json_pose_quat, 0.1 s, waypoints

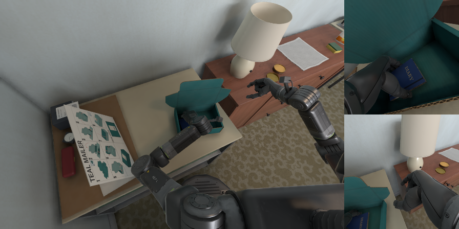R 513 -116 1042, 22 60 -76, 94 -35 0, 34, tips 15 13 124, 15 80 126, 6 44 74, -10 40 66, -22 39 59. L 460 143 817, 1 0 -100, -98 -22 -1, 82, tips 15 1 125, 21 -96 127, 4 -95 125, -13 -95 122, -28 -95 107. Base. Camera 61 305 1629, 49 -6 -87, -5 -100 4
{"right": {"position": [0.513, -0.116, 1.042], "rotation": [0.196, -0.770, -0.537, -0.281], "gripper": 0.034, "thumb": [0.015, 0.013, 0.124], "index": [0.015, 0.080, 0.126], "middle": [0.006, 0.044, 0.074], "ring": [-0.010, 0.040, 0.066], "little": [-0.022, 0.039, 0.059]}, "left": {"position": [0.460, 0.143, 0.817], "rotation": [0.005, -0.781, 0.625, -0.005], "gripper": 0.082, "thumb": [0.015, 0.001, 0.125], "index": [0.021, -0.096, 0.127], "middle": [0.004, -0.095, 0.125], "ring": [-0.013, -0.095, 0.122], "little": [-0.028, -0.095, 0.107]}, "base": [0.000, 0.000, 0.000]}

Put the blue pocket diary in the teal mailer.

{"right": {"position": [0.513, -0.116, 1.041], "rotation": [0.195, -0.769, -0.543, -0.276], "thumb": [0.014, 0.013, 0.124], "index": [0.015, 0.080, 0.125], "ring": [-0.010, 0.040, 0.065], "little": [-0.021, 0.039, 0.059]}, "left": {"rotation": [0.005, -0.780, 0.625, -0.004], "gripper": 0.083, "thumb": [0.015, 0.002, 0.126], "index": [0.021, -0.098, 0.127], "middle": [0.004, -0.097, 0.125], "ring": [-0.013, -0.097, 0.122], "little": [-0.028, -0.097, 0.106]}, "base": [0.000, 0.001, -0.001]}
